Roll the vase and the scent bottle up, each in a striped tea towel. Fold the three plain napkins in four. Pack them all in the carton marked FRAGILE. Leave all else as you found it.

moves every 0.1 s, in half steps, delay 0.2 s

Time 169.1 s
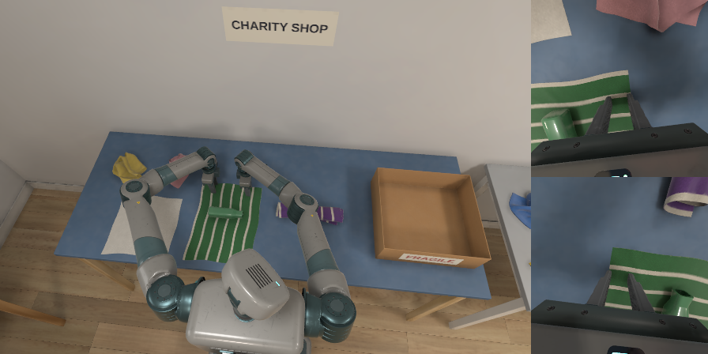C557 R476858459500600500490500400038e534785396 L433858463500600500509500600036e379767401

hold
L500504497
R502504499498500501490 L500504497498502501490
L500504497498500501490
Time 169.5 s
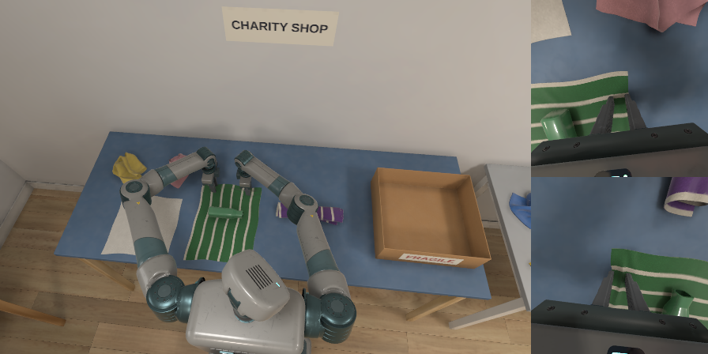C557 R476858459500600500491500400027e534785396 L433858463500600500509500600026e379767401

R503504498500500500491 L500506497500500500493
hold
L500504497500500500495
hold
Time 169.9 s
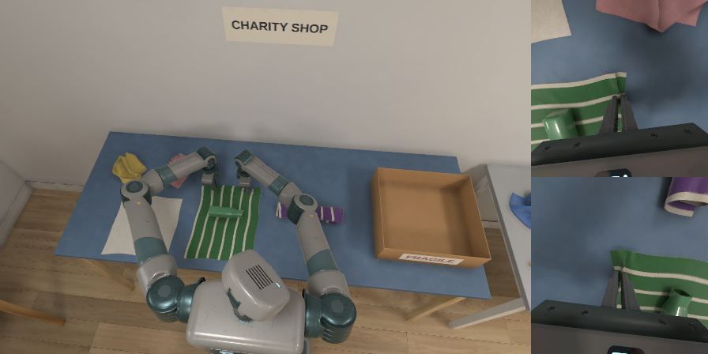C557 R476858459500600500491500400008e534785396 L433858463500600500509500600008e380767401

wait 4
L500506497
hold
L500504497
hold
hold
hold
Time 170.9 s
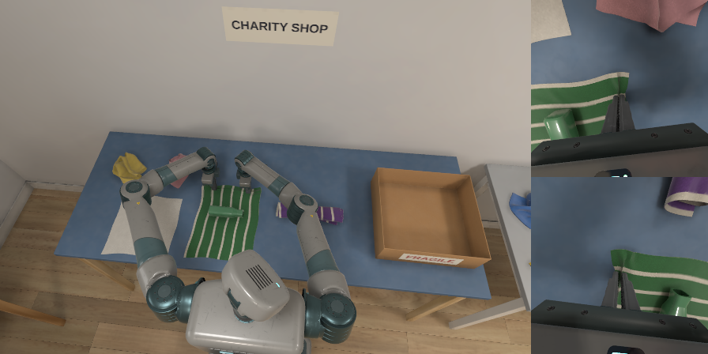C557 R476858459500600500491500400008e534785396 L433858463500600500509500600002e379767401

R503506498 L500506497
hold
R503504498
L500504497
hold
hold
L500506497
R503506498
hold
R503504498 L500504497
hold
L500506497
hold
R503506498
L500504497
R503504498
hold
L500506497
hold
R503506498
hold
L500504497
R503504498
L500506497
hold
hold
R503506498 L500504497
hold
L500506497
R503504498
hold
hold
L500504497
R503506498
hold
R503504498 L500506497
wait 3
R503506498 L500504497
hold
hold
R504498495 L501498494
R502490493 L500490493498502501500
R502478489 L499478488501502502500
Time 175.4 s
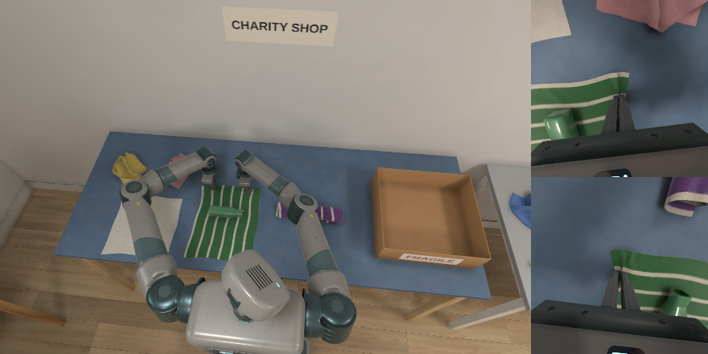C557 R476858459500600500491500400008e534785396 L433858463500600500509500600002e379767401

R501466484503502500495 L499466486504502502500
R500456480510502500500 L500456480510500500500
R502454476514500499500 L501452477514500499500
R500454473516500498500 L501454474516500498500
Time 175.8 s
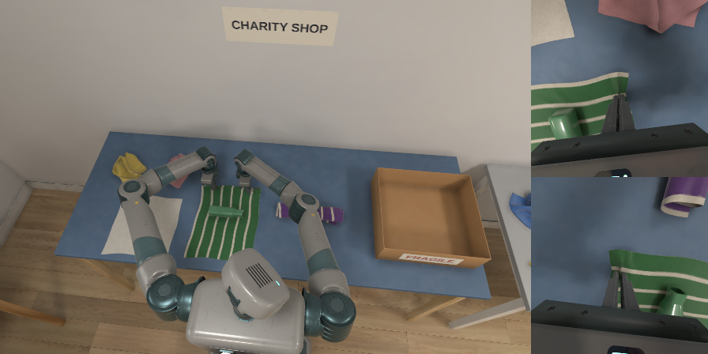C557 R476854457500600501490501401002e539785397 L433854461499600502510499599002e376764399

R500456473516500498500 L500456473516500498500
R499460471519500499500 L499460471518500497500
R497462470519500499500 L497460470518500497500
R498466467519500499500 L498464467520500497500e463484473
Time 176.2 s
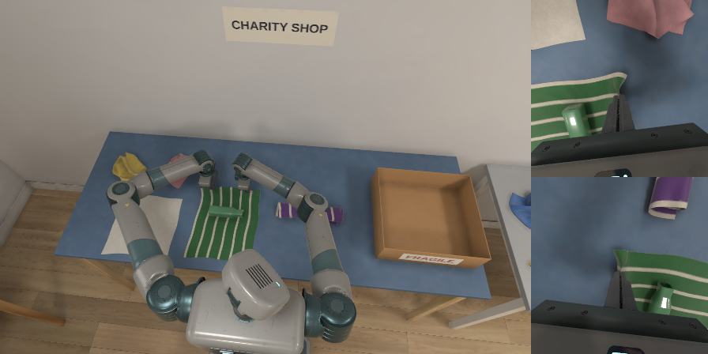C557 R476847453501599510490511401002e545785397 L433847458500599511510489599002e370761396

R498466464520500497500 L499466466520500497500
R500468463520500497500 L499468461522500499500
R497470460520500497500 L497470460522500499500
R496476458520500497500 L497476460522500499500
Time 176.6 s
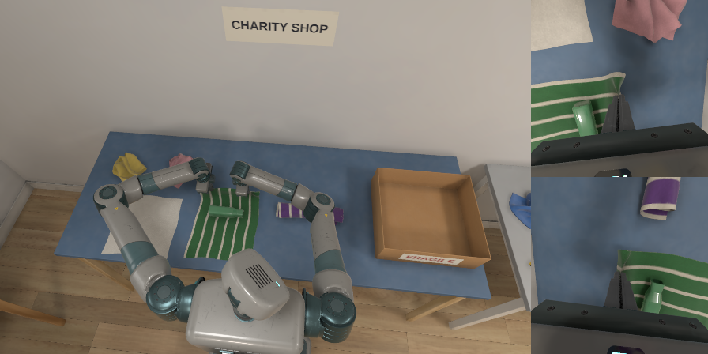C557 R475840447502597525490525404002e552785397 L432840451502597525510475596002e360758389

R496482458523500498500 L496480458523500498500
R498486457523500498500 L498486457523500498500
R498486454523500498500 L498486454523500498500
R498488454523500498500e502504499 L498490454523500498500
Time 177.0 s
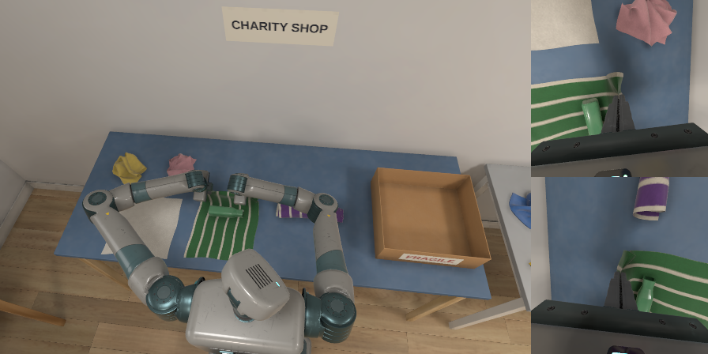C557 R474836441504593537491537407002e554786397 L431836445503593537509463593002e355758384

R497490455523500498500 L498492454523502498500
R497496455523500498500 L497496455523502498500
R497502455523500498500e488498501 L497500455523500498500
R498510457525500497500e486488505 L498510457525500497500
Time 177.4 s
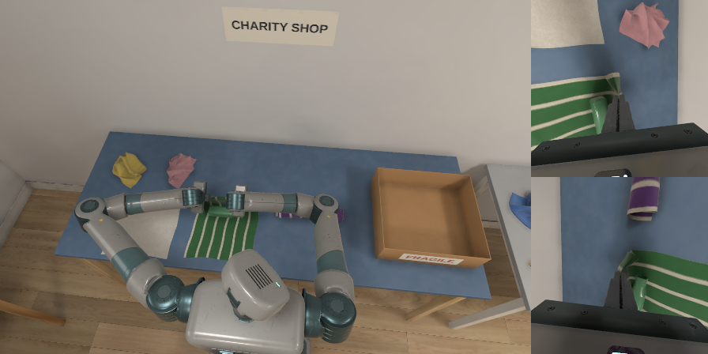C557 R473834432505585552491552415002e554788396 L431834436504585552509448585002e348761376

R497516460525500497500e481490504 L497518460525500497500
R497524462523500498500e478512497 L500522463525500497500
R499526466523500498500 L499526466523500498500
R499530468522500496500 L499530468523500498500
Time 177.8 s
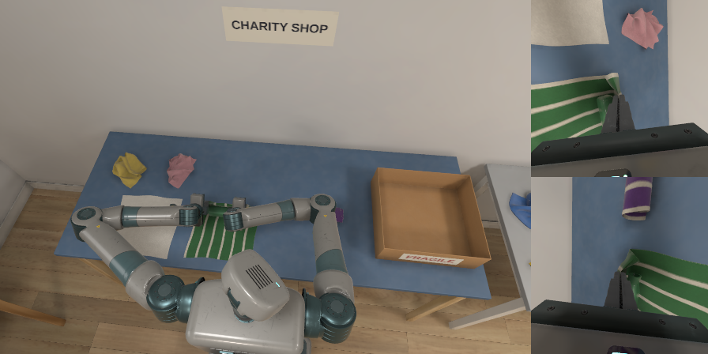C557 R473836425506577563492563423002e552787397 L430836430506578563508437577002e345766372

R499534471520500497500 L499534471523500498500
R499538476520500497500 L499536476522500499500e501544484
R500538480519500499500 L500538480519500499500e503540488
R500540487516500498500 L502538486516500498500
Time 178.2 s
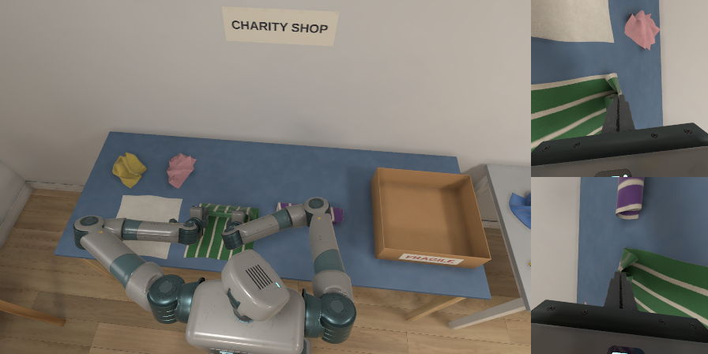C557 R472843419507567574493575434002e547793394 L429843424507567574507425566002e344777366

R501538492512500499500 L502538489512500499500
R501532494507500500500 L501530494509500498500
R502522496504500499500 L502522496506500501500
R503512498503500500500 L502512499
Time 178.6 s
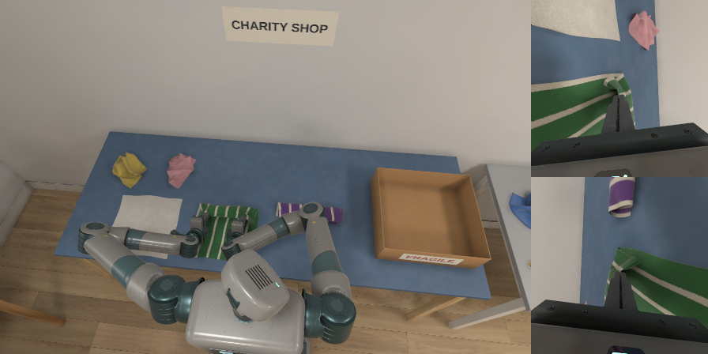C557 R472850417508559580494581441002e545798392 L429850422507559580506419559002e345783365

hold
L502500499
hold
hold
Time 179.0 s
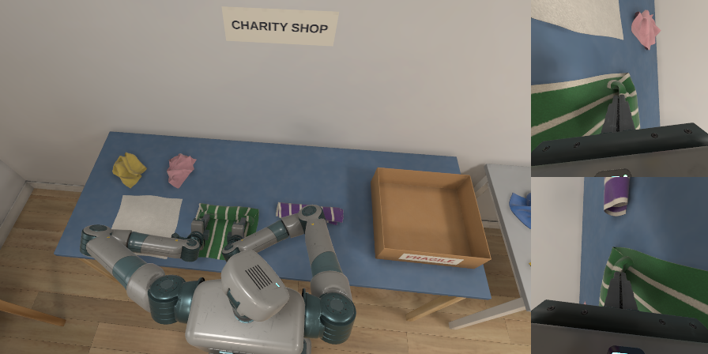C557 R472852417508558581494581442002e545799392 L429852422507558581506418558002e345784365

R500498497500500500520 L500498497500500500520
hold
hold
R502498499
hold
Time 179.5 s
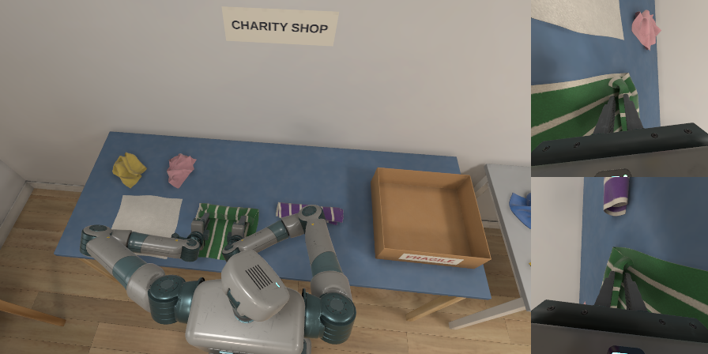C557 R472852417508558581494581442022e545799392 L429852421507558581506419558022e345784365

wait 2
R499498488496500501500 L502498489497500500500
R499496478491500502505 L499496478490500500505
R498494467484500502500 L498494467483500500500
R500492463477500502504 L500490463477502502510
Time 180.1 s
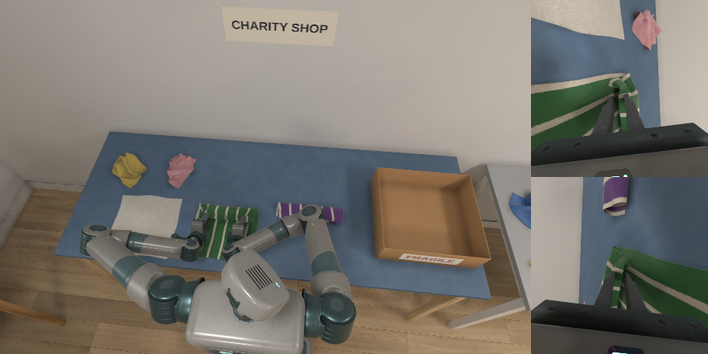C557 R472852416507560580494580440027e545799391 L429852420507560580506420560027e344784364

R504484472470500503500 L504484472470502503500
R511476484467500502505e528478511 L511476484468500504511
R524466495468500504500e538452521 L521466495465500503500
R534460499468500504504e547432527 L529460499465500503511
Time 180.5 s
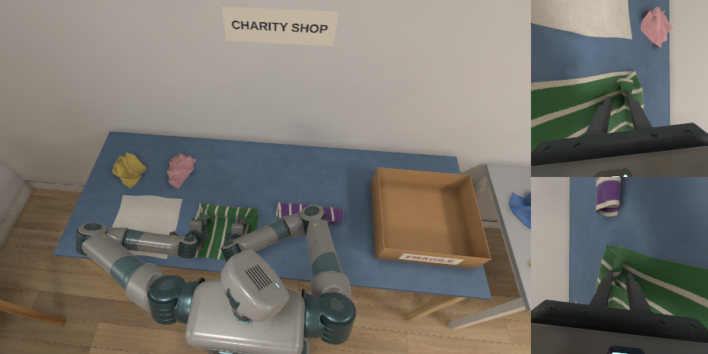C557 R472850411507573568493569428036e548799392 L429850415507572569507431572048e343778366

R541454502466500505500e559420529 L531458502465500503500
R543454501465500503500e559416526 L534464502466500505505
R544458502468500504500e558416522 L532474503470500503500e537456550
R542462504472500503500e556420516 L531482505472500503503
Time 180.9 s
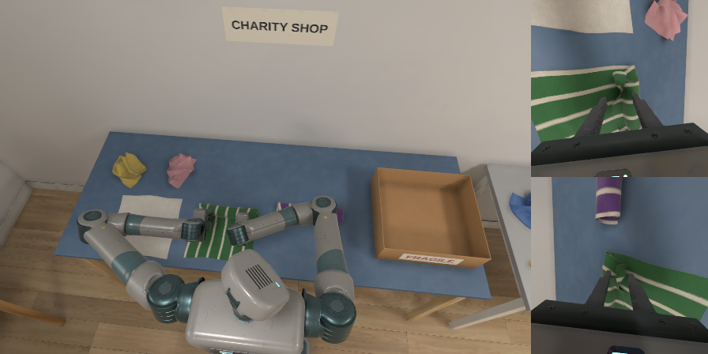C557 R479843411505586552492552415040e558785397 L434843416505586551509448585064e348769375

R542466506474500502500e558438507 L528488507474500502500
R542468509475500503500e554458500 L527490510475500503504
R544470512475502503500 L528492514475500503500
R546470516475502503500 L527494517475500503504
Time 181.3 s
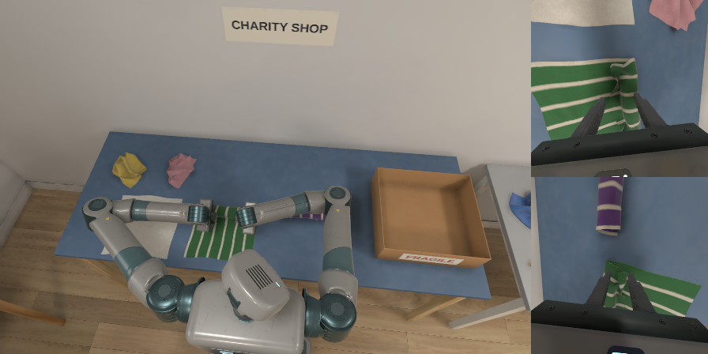C557 R486837413503593536491536407040e568773399 L439841417504593536509464593071e354763383

R547472517474500502500 L528492521475500503500
R549472519474500502500 L528492521477500502504
R548474522475500503500 L527494523477500502500
R549476523477500502500 L525494524477500502503
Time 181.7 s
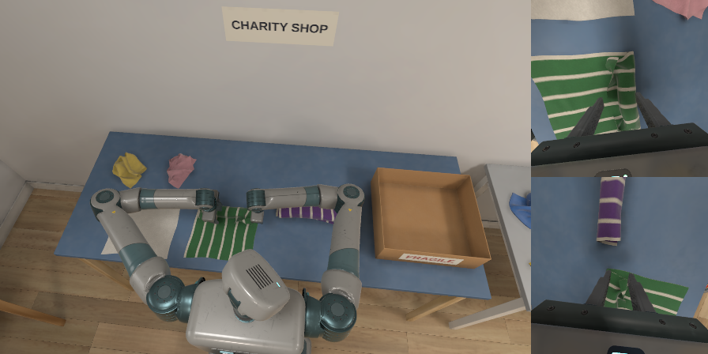C557 R494832416502598521490521403040e577769397 L444840421502598521510479597079e361760389

R549480523477500502500 L526496525477500502500
R547482520480500503500 L525496524478498501500
R540486517484500502500 L520496520483498500500
R528490511488500501500 L513496515488500501500
